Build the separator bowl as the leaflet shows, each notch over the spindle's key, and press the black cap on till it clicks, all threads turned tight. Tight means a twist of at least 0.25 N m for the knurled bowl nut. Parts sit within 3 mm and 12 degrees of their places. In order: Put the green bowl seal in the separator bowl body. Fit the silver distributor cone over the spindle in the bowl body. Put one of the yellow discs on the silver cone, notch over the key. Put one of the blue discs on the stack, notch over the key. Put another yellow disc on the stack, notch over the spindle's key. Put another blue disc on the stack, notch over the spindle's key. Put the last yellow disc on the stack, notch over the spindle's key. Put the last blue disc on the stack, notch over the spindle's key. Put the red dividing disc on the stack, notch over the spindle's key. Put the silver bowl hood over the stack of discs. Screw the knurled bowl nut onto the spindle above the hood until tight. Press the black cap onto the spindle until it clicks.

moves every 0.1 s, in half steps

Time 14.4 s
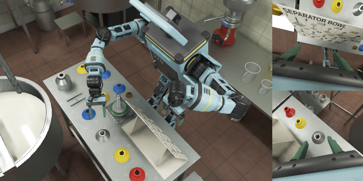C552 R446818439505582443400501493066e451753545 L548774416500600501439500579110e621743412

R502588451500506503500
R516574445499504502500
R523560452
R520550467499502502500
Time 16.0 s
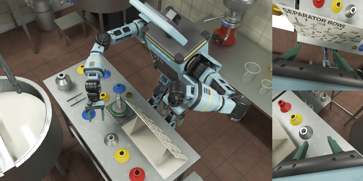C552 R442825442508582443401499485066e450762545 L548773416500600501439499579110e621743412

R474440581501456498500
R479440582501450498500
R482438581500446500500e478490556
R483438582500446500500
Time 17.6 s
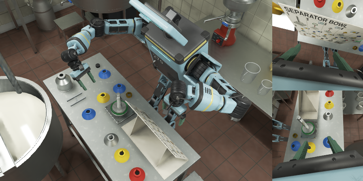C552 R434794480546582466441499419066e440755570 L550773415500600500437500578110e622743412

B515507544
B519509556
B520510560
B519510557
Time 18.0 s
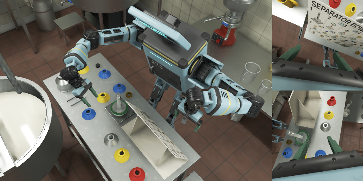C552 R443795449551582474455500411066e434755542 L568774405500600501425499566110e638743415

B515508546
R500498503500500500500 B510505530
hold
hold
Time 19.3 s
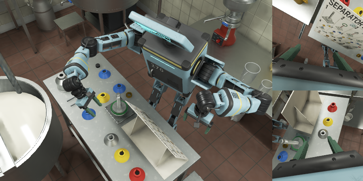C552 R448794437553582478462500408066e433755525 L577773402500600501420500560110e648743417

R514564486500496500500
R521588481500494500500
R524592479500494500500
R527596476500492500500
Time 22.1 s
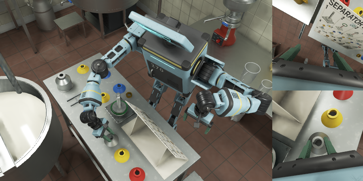C552 R465845422555582483471500404042e448782505 L577773402500600501420500560110e648743417

hold
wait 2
R498480504
R495458509
R480440526
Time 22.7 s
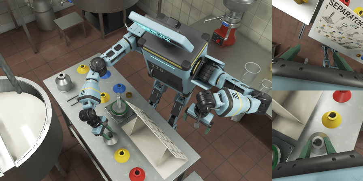C552 R464840423555582483471500404042e446779506 L577773402500600501420499560110e648743417

R472432545
R478422556500506500500
R492416555502512499500
R504414550502518499500
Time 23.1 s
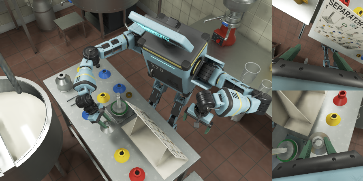C552 R461823435553582479464500407042e434770520 L577773402500600501420499560110e648743417

R511412547500524500500e464442574
R516412546500528500500e471438573
R519412546502530499500
R521418552502530499500
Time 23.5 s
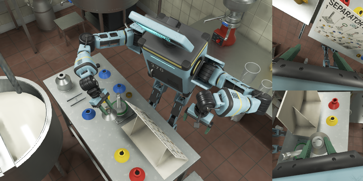C552 R464803445547582468445500417042e428757536 L577774402500600501420499560110e648743417

R523422555502530499500
R526436566502530499500
R529450576500530500500
R533472584499526498500e496476589
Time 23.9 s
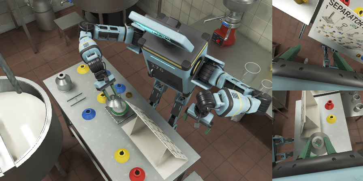C552 R470791460539582458427499431042e426749554 L577774402500600501420499560110e648743417

R535490587502522499500
R530508571502516499500
R520520548502508499500
R510516525
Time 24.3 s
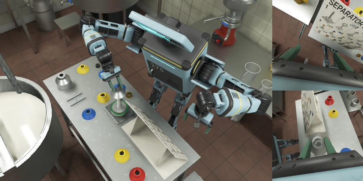C552 R476792473535582454421500439042e425748568 L577774402500600501420499560110e648743417

hold
hold
hold
hold
R498510501
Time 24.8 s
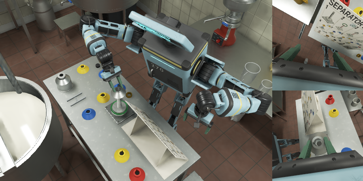C552 R476793474535582455421500439042e425748569 L577773402500600501420499560110e648743417

R497520502
R497524502
R500528503
R500538503500502500500
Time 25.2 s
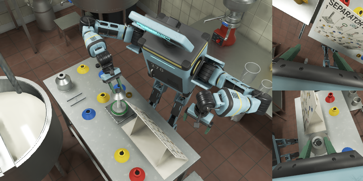C552 R476798474535582455421500439042e425751569 L577773402500600501420500560110e648743417

R500548500
R500556500e498512494
R500560500
R500560500
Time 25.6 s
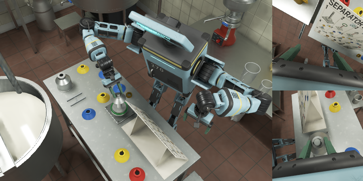C552 R476810474535582454420500439042e424754568 L577773402500600501420500560110e648743417

R500562500
R498562501
R498562501
R500556500
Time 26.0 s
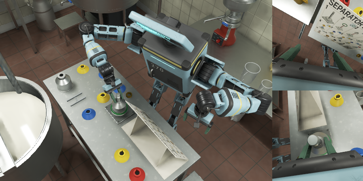C552 R475824474535582454420500439042e423760566 L577773402500600501420500560110e648743417

R500550500e499518488
R500536500e500508487
R500522500
R500510500
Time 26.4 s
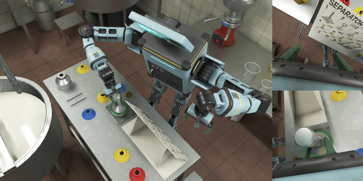C552 R476832474535582454420500439042e423763564 L577773402500600501420500560110e648743417

hold
hold
hold
R498504501502500499524
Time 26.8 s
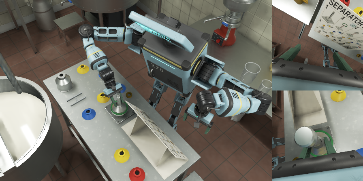C552 R476832474534582454421499439042e423763564 L577774402500600501420499560110e648743417

R495502504
R482488522
R465468546500500500500
R446464570498494501500
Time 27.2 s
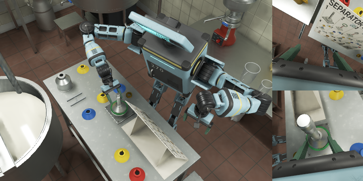C552 R470828481535582454421499439066e424763572 L577774402500600501420499560110e648743417

R434472588500488500500
R429488594500484500500
R426500594500482500500
R425506595500478500500
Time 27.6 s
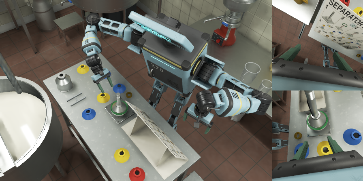C552 R454826502540582458429499430066e431766598 L577773402500600501420499560110e648743417

R426508597500474500500
R426508597502474499500
R424508598502472499500
R424508598501472502500
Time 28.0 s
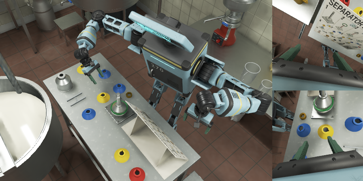C552 R438827523548582467444499417066e439769611 L577773402500600501420499560110e648743417

R423508596501472502500e518508519
R423508596501472502500e510508510
R423510599503472500500e505504503
R423508599503474500500e499500498
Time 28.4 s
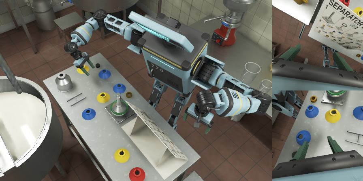C552 R422829545553582478462499407066e442770614 L577773402500600501420499560110e648743417

R421510597501476502500
R423512596501478502500
R428516590503480500500
R445528569503486500500
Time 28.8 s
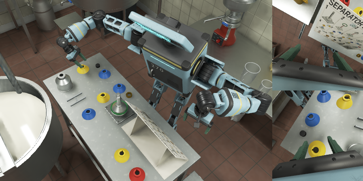C552 R407832565557581486476499403066e440770612 L577773402500600501420499560110e648743417

R465538543502492503500
R482528519502496503500
R494510505
hold
hold
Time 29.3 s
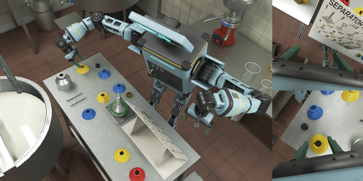C552 R404836569556582488479500402066e438770610 L577773402500600501420499560110e648743417

R499518506
R497536510
R499544508
R498540504
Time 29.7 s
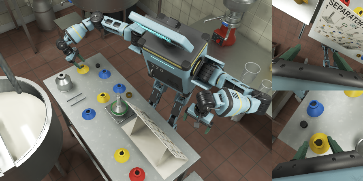C552 R403842570556582488479500402066e437770608 L577773402500600501420500560110e648743417

R500528503
R500514500
R500506500
R500502500
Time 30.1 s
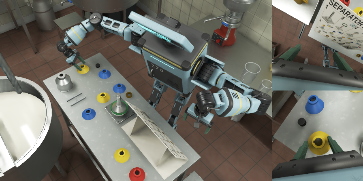C552 R403847570556582488479500402066e436770607 L577773402500600501420500560110e648743417

hold
R500500500500500500464
hold
hold
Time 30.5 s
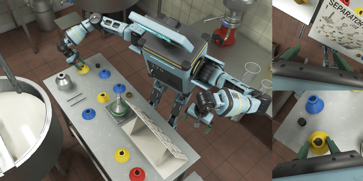C552 R403847570556582488479500402050e436770607 L577773402500600501420500560110e648743417

R500500500
hold
hold
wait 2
R503486498
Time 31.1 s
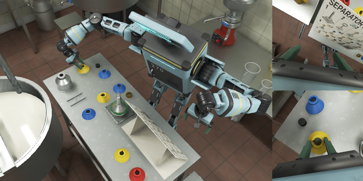C552 R403846570556582488479500402043e436770607 L577774402500600501420499560110e648743417

R508462491500502500500
R524442469500504500500
R542434447500506500500
R557436430500508497500
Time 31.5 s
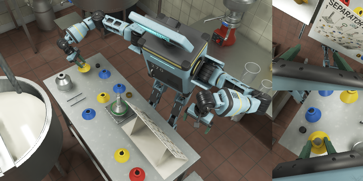C552 R408835564555582487476500403043e440770612 L577773402500600501420500560110e648743417

R561440422500510497500e513504513
R561442419499510498500e509504508
R561442419499512498500e504500502
R563442418499514498500e498496497
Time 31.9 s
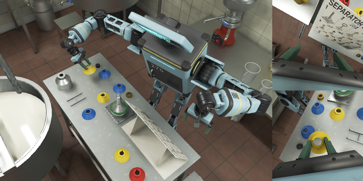C552 R421822546554582482469500405043e441770614 L577773402500600501420500560110e648743417

R564444419499514498500
R561442419499514498500
R563442418502514499500
R563444418502514499500
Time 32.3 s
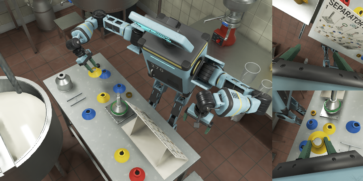C552 R435810528552582477459501409043e438768610 L577773402500600501420500560110e648743417

R561444419499516498500
R563446418499516498500
R564450417499514498500
R567458414500514500500e469464441
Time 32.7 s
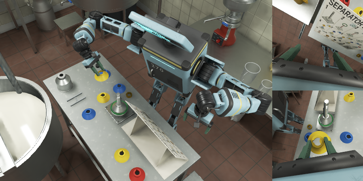C552 R448798510549582471449500414043e433764601 L577773402500600501420500560110e648743417

R568468411500514500500e471456431
R568478408500512500500
R568490408499512498500
R569496410499510498500
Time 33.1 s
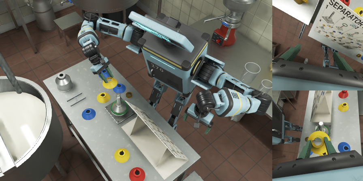C552 R464793490546582467441501419043e427755584 L577774402500600501420500560110e648743417

R564504414499508498500
R550516430498506501500
R531526455498504501500e497488451
R514520479
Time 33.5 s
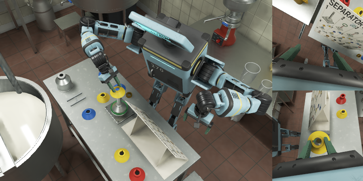C552 R475796475545582465438500422043e425750567 L577774402500600501420500560110e648743417

R502506496499502498500
R498502501
hold
hold
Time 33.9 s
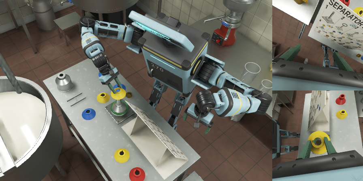C552 R475796475545582464437500422043e425750567 L577773402500600501420500560110e648742417

R498510501
R498522501
R498532501
R498536501
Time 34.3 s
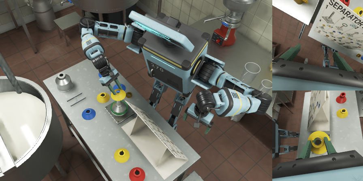C552 R475801475545582464437500422043e425752567 L577773402500600501420500560110e648742417

R500538503
R501540502
R500550500
R499560498e496516495
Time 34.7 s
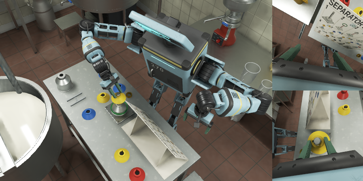C552 R475810475545582464437500422043e424756566 L577773402500600501420499560110e648742417

R500566500
R500566500
R500564500
R500558500
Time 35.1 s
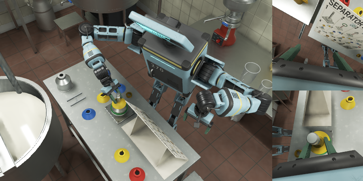C552 R475825475545582464437500422043e423761564 L577773402500600501420499560110e648743417

R500540500
R498526501
hold
R500504500
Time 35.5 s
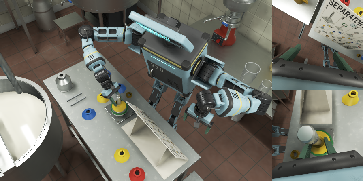C552 R475831475545582464437500422043e423764563 L577773402500600501420499560110e648743417

hold
hold
R501506502502500499523
R498504504
R479488519
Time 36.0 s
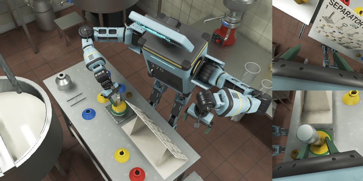C552 R475831475545582464437501422058e423764564 L577774402500600501420500560110e648743417

R459466535498496501500e503488556
R459466558498476501500e505492562
R471478573500454500500e507502551
R490492571500440500500e504506528
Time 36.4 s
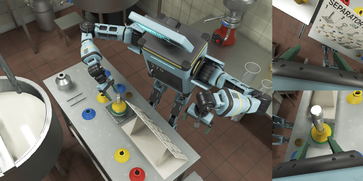C552 R467825487550582472452500412066e424763576 L577773402500600501420499560110e648743417

R507504563500434500500e500504500
R514512560502430499500e496506485
R515510557500430500500e497504477
R512512557500432500500e498502471
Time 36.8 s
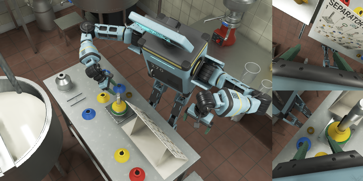C552 R469827501558582500501500400066e424764574 L577773402500600501420499560110e648743417

R509510554500432500500
R510512555500432500500
R510512555500432500500
R511516560501432502500e497500474
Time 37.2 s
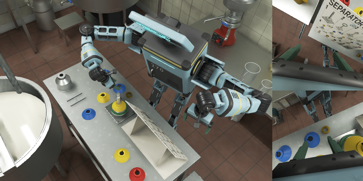C552 R471829513550582528550500413066e423765569 L577774402500600501420500560110e648743417

R511524560501436502500e497498477
R507532548500450500500
R506536533500468500500
R504524518500484500500
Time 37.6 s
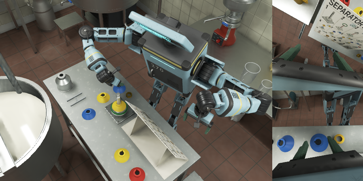C552 R473836523536582545578500438066e423766565 L577773402500600501420499560110e648743417

R501510504
hold
hold
hold
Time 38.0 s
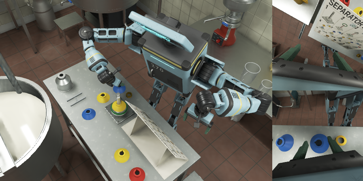C552 R474837524535582546580500440066e423767564 L577773402500600501420499560110e648743417

R501516504
R502532506
R501536504
R501530502
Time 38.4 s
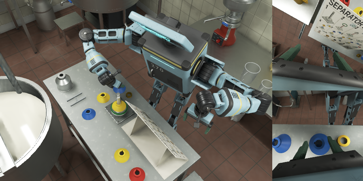C552 R474843525535582546580500440066e423769564 L577773402500600501420500560110e648743417

R500522500
R500514500
hold
hold
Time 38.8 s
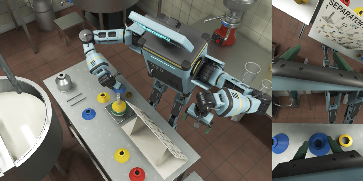C552 R474846525535582546580500440066e423771563 L577773402500600501420500560110e648743417

R500500500500500500464
hold
hold
hold
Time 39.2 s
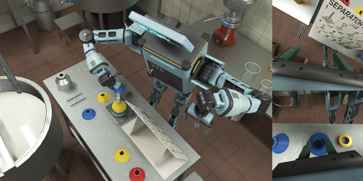C552 R474845525535582546580500440043e423771563 L577773402500600501420499560110e648743417

hold
hold
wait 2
R502480499500502500500
R501456494500506500500
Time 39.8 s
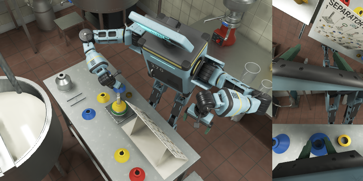C552 R474842525535582545579500439043e423771564 L577774402500600501420500560110e648743417

R502432483500522500500e500468520
R504416469500538500500
R503408459502548499500
R504412456502554499500
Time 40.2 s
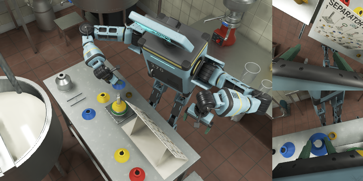C552 R475824517547582533558500418043e423764569 L577773402500600501420499560110e648743417

R504418456500556500500
R504422456500558500500e506472531
R505426458502558499500
R504428456500558500500
